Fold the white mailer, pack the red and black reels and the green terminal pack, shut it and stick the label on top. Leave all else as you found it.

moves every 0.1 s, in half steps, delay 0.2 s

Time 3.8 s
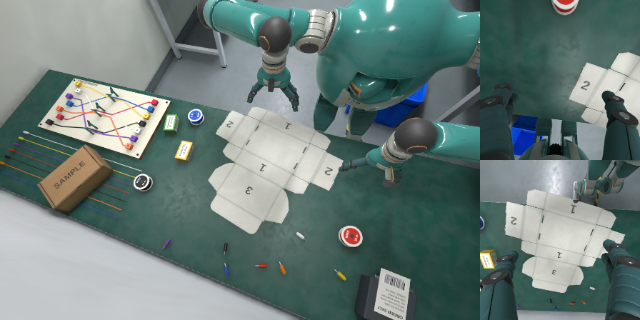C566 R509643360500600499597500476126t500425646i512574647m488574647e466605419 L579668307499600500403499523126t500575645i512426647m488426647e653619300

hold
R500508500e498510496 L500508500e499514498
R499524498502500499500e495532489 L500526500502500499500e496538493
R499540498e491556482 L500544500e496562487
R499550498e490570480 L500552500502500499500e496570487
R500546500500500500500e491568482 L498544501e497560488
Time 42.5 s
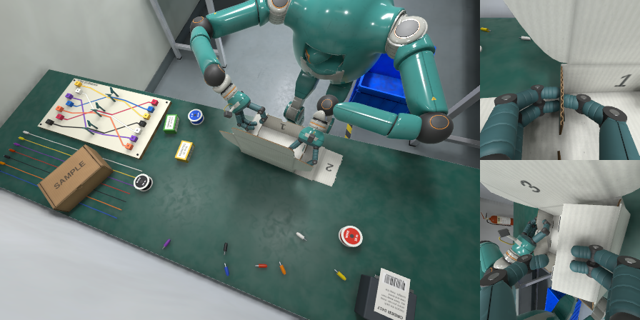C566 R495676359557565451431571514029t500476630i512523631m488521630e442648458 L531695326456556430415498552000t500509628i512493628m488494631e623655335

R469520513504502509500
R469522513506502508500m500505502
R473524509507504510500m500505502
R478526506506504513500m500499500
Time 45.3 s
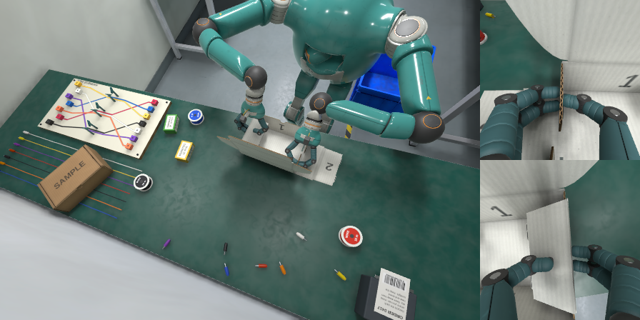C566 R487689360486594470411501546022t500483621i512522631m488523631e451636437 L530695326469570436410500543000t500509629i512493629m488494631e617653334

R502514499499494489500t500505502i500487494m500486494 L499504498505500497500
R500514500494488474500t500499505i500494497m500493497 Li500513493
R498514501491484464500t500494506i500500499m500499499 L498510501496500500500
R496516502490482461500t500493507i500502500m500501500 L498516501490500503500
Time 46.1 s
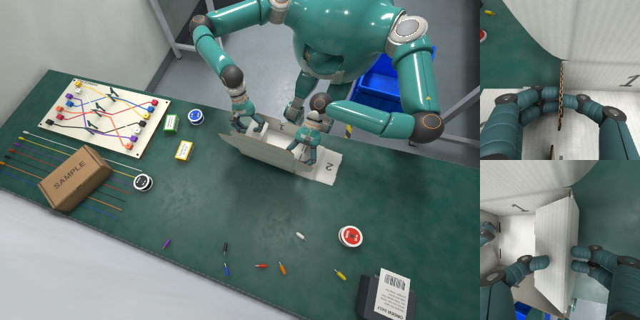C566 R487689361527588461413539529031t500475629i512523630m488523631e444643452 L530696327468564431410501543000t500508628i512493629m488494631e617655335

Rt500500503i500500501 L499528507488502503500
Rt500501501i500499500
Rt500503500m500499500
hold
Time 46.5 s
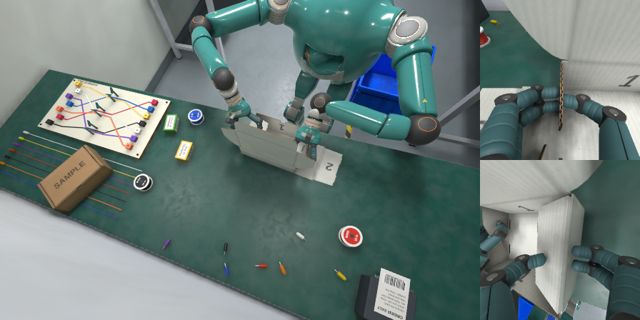C566 R487690360532586460414544526035t500472633i512524631m488524631e443645454 L531697327465559427410500543000t500508628i512493629m488494631e617657335

Rt500504499
R500504500504504503500t500497499i500506500m500507500
R502504508511516508500t500495498i500509500m500510500 L500526504494500501500
R502502517520528517500t500494498 L499524503496500500500
R502498523529540524500t500496498i500504500m500504500
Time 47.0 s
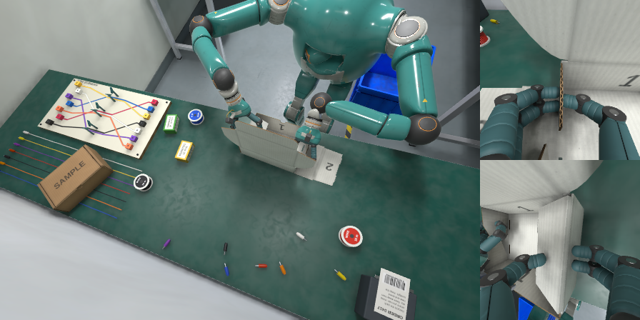C566 R487690361530587461415543530038t500471632i512526631m488526631e444643453 L531697327465560427410500543000t500508628i512493629m488494631e617657335

R506496526534550524500m500500499
R510494526535556516500i500499500
R512494525535560507500m500499500e525474450
R513496522532562502500t500501500e525478455
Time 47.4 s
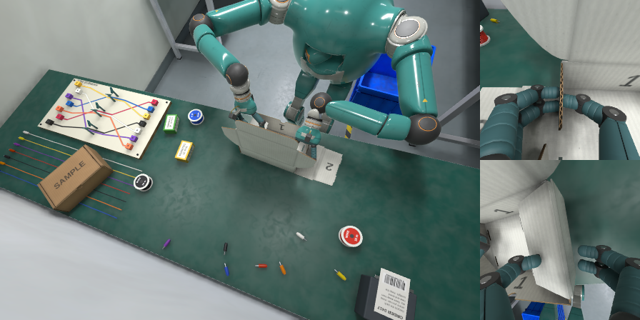C566 R488689367506597475425521562049t500465629i512532631m488532631e447637444 L531697327466560428410500543000t500508628i512493629m488494631e617657335

R515496522531562500500t500502500
R516498519528562498500t500503500
R517500516519564493500m500501500
R519504511505566488500t500504501i500498499m500498499
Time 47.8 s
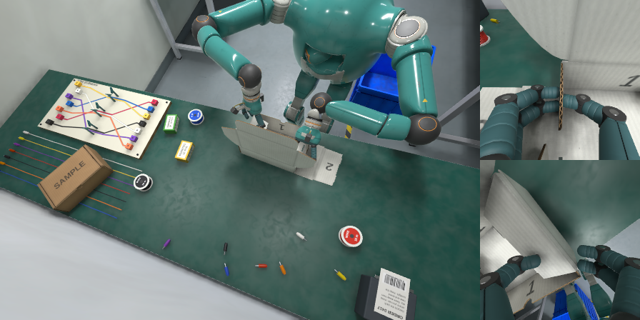C566 R491688372499600497461502592049t500465629i512531631m488533631e452634435 L531697328465560428410500543000t500508628i512493629m488494631e617657335

R520508508493568486500t500505500i500496499m500496499
R521510506486568485500t500505500
R518514505479562488500t500505499i500497499m500496499 L499518498503500496500
R516520497462550494500t500502500i500498500m500499500 L500518500508500494500
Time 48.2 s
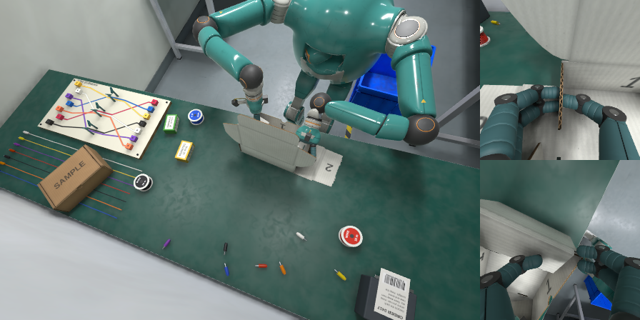C566 R496687374506600497509503600044t500469629i512530630m488530630e450634439 L530697328465557426410500543000t500508628i512493629m488494631e616658335

R514528491452538501500t500500501i500498500m500500501 L500516500512502492500
R514532489453524505500t500498501i500499501m500502503e483514537 L501516502512502492500
R515536486464512504500t500502501i500497502m500500505e494512516 L499516503511502495500
R513536480479506503500t500506499i500496503m500500506e496516502
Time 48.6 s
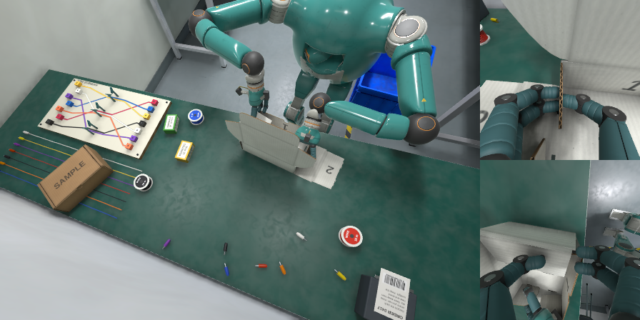C566 R497687375502595468540529587038t500471628i512527626m488525624e445634450 L530697328467562429409501543000t500508629i512493629m488494632e617657335

R509536478489504501500i500498505e500522491
R497504495502500499500t500507499i500498505m500501507 L498504496500500500500
R498502492502500499500
Rt500505500i500496502m500499504
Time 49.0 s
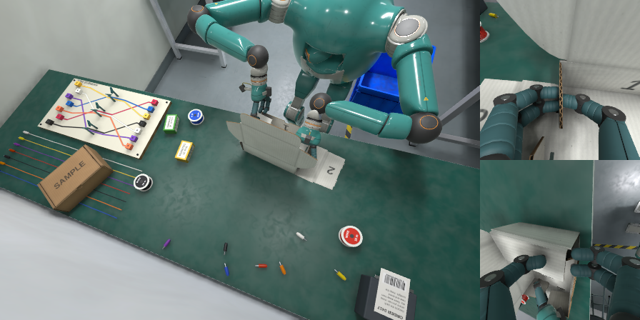C566 R498687375500590457542539582029t500474627i512522624m488520622e445634452 L531698327468563430409500542000t500508629i512492629m488493632e617656335

Rt500504501i500495500m500496501
Rt500504500i500494500m500495500
Rt500506499i500494499m500495499
Rt500506499i500493499m500495499
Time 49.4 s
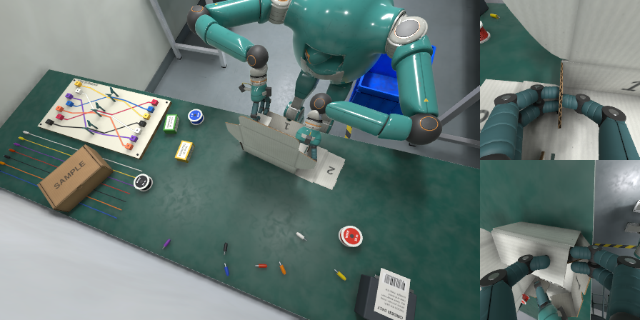C566 R497686374500591458542538582025t500478627i512521629m488521629e445634451 L531697327468563430409500541000t500508629i512493629m488493632e617656335

Rt500506500i500493499m500495499
R499510498500498500500t500506500i500493499m500494499
Ri500493498
Rt500504501i500494498m500496499
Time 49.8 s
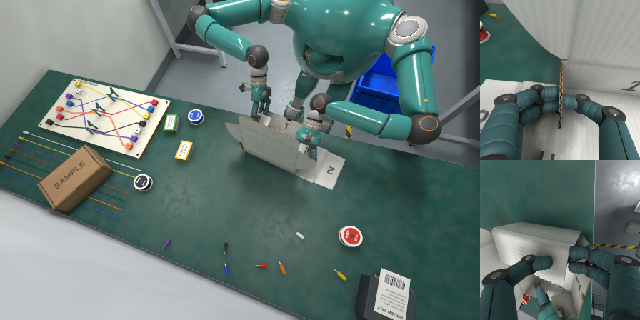C566 R497686374499591458542539582018t500483625i512518629m488518628e445634451 L531697327468563430409500542000t500508629i512493629m488493632e617656335

R503508501501506497500t500500505i500498501m500500502 L497510499
R508508503501516497500t500488515i500507508m500510510 L497514499
R512506505505514497500t500476519i500526516m500523515 L497516499
R511508504512506497500t500472517i500531515m500527514
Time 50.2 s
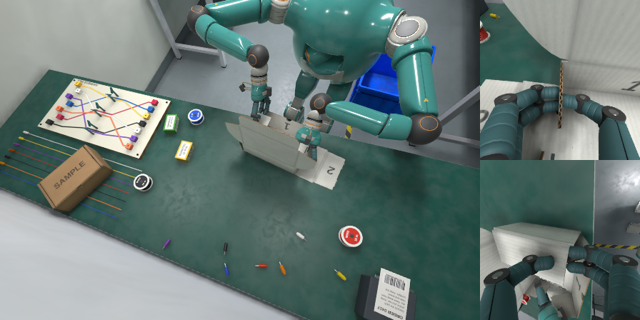C566 R497686375497590457545539580016t500484626i512517630m488517630e445633450 L531697327468563429409500541000t500508628i512493629m488493632e617656335

R505512502519500497500t500467513i500532511
R503510501521498498500t500471506i500525503m500514504
R503506501521496498500i500520501m500508503
R504498500517496498500t500485500i500510500m500497501
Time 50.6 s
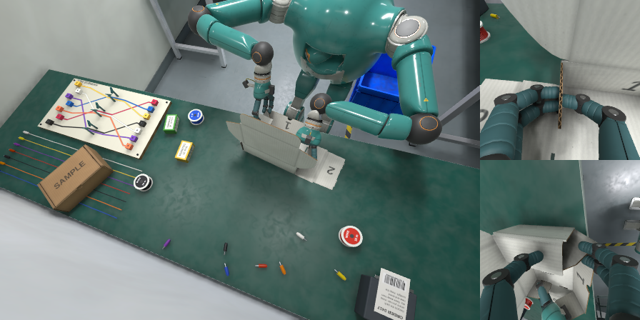C566 R500685377496594466549532581072t500456644i512542647m488546645e447632446 L531698327467563429409500541000t500508628i512493629m488493632e617657335

R504494500512498501500t500499499i500500499m500500501
R505492502506500504500t500507500i500498499m500502500
R504494503502500504500t500510500
R504496505498500501500t500511500i500497500m500495499
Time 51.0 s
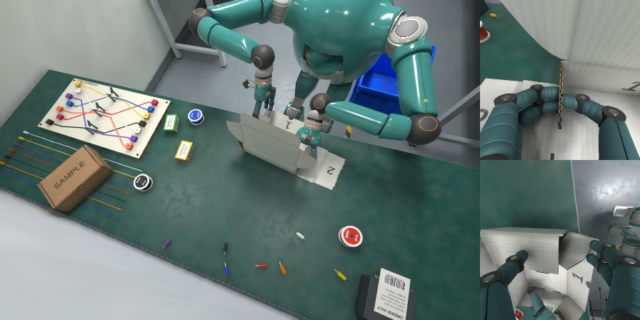C566 R500684377496597476547523585092t500441645i512552647m488549647e449631442 L531698327468563429409500541000t500508628i512493629m488493632e617657335

R506498508495500503500t500521499i500488500m500484499
R509498509491500504500t500531497i500478499m500475498
R508504507486500507500t500530495i500477498m500476497
R505512506482502509500t500488500i500507500m500509500
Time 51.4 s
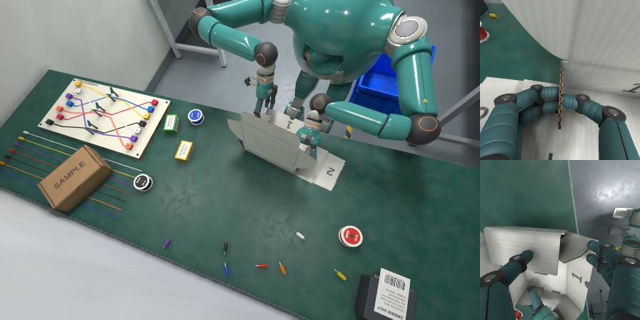C566 R502683379493596473547527584070t500456645i512544647m488543647e449630443 L531698327467563429409500542000t500508628i512493629m488493632e617657335

R503518505480502510500t500475501e497502504
R502522504478502511500t500470502m500519502
R503514501482500509500t500480499i500510500m500509500
R502508499t500488499i500507500m500503500
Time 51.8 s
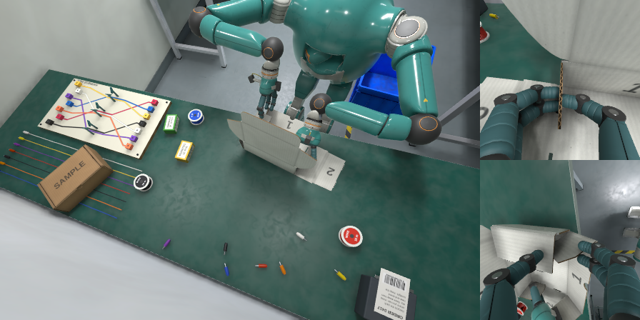C566 R503684380486590460545542579071t500454645i512542647m488543647e448630444 L531698327467563429409500542000t500508628i512493629m488493632e617656335

Rt500494499i500506500
Rt500499500
Rt500503501i500505500
R499492507504500498500t500505501 L500514496503510496500
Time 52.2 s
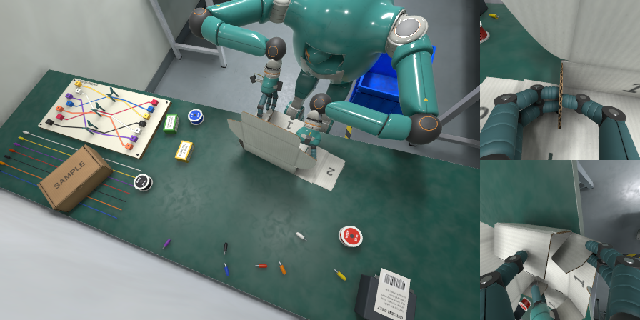C566 R503686380483588455544548576091t500440644i512547647m488548647e448631443 L531698327467563429409500542000t500508628i512493629m488493632e617656335

R500476522511500495500t500507501i500505499 L504518494505524496500
R492462537522500491500t500508500 L504518494508524494500
R479454548538502486500t500507500i500498500 L502518495512512492500
R481454561545502483500t500505500 L498518496514504491500
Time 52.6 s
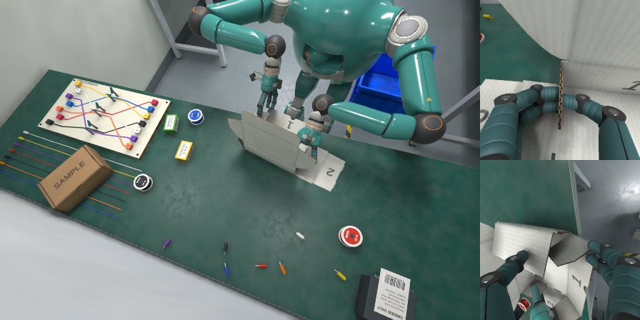C566 R503682384485590460545542579088t500445645i512551646m488548647e447628447 L531698326461564434414500551000t500508628i512493629m488493632e623654335

R495460567546502484500t500500501 L498518496513500489500
R522474540535504490500t500507498i500491496m500491494 L499518498514500489500
R550490493520506495500t500510493i500488491m500488490e528484439 L499518498515500490500
R565508459505504502500t500511492i500487487m500487486 L499518498512502492500
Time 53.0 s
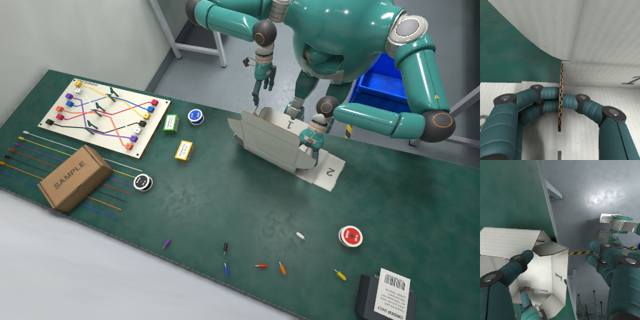C566 R501673398496599489549512586082t500449646i512549647m488548647e447623450 L531698326463571440415500553000t500508628i512492628m488493632e623652334

R562524450495504504500t500508491i500488487m500488488
R555540449487502506500t500512489i500489492m500489493
R550550451482500509500i500495496m500497497
R538562459479500512500i500497499m500496499
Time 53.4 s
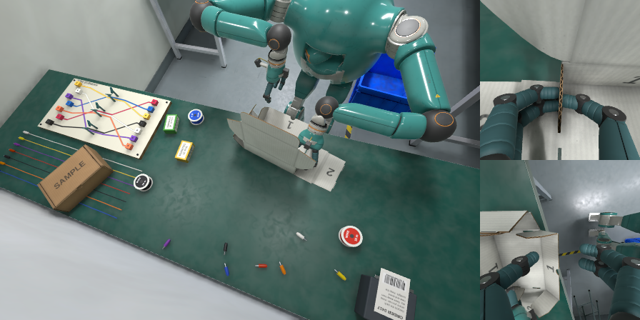C566 R515676390495599492552510585052t500462637i512532633m488531632e456623433 L531698326464574444415500553000t500508628i512492628m488493632e623651334

R524574473474500515500t500503499i500497500
R512572483474500515500t500503500i500497500m500497500
R505556491478500513500t500498504i500495499m500495499
R500534496486500507500t500502500i500499500m500499500e508512489
